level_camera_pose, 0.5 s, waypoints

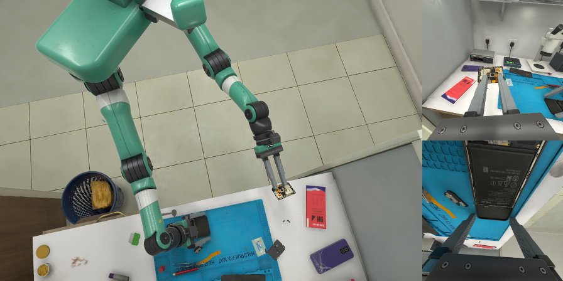R -30 1000 -73, 55 83 12, -22 0 97, 80. L 216 828 72, 31 27 -91, -92 -17 -36, 23. Base. Camera 1021, -1 97 25, 100 1 0
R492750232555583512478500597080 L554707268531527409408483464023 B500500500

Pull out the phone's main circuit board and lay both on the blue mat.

R492750232554583512478500597080 L554707268531527409409482464000
